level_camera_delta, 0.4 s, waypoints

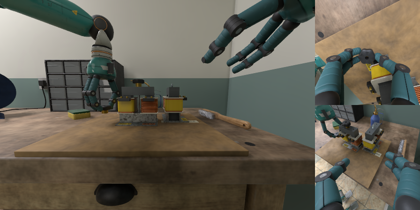R 140 -66 229, -44 56 70, 85 0 53, 85, tips 0 -51 145, 12 50 147, -12 51 147. L -177 44 352, -2 100 0, 44 1 90, 30, tips 0 25 145, 12 -22 146, -12 -24 146. Base. Camera 115, 0 12 99, 100 0 0

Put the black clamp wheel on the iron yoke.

R500500500500500500501t500500500i500500500m500501500 L548396513499459500485t500477491i500517494m500519493 B500500500
